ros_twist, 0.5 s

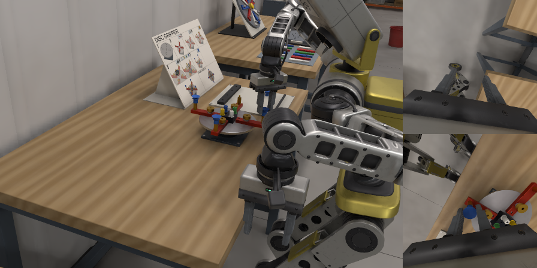R 275 -97 124, 0 0 -100, 70 71 0, 28. L 107 548 162, 0 -1 -100, 100 1 0, 61. Base. Camera 12 1158 662, 32 -83 -45, -92 -38 5

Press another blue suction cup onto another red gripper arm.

right_twist: {linear: {x: 0.000, y: -0.001, z: -0.020}, angular: {x: 0.00, y: 0.00, z: 0.00}}
right_gripper: {position: 0.000}
left_twist: {linear: {x: 0.000, y: 0.000, z: 0.000}, angular: {x: 0.00, y: 0.00, z: 0.00}}
left_gripper: {position: 0.061}
cmd_vel: {linear: {x: 0.000, y: 0.000}, angular: {z: 0.000}}
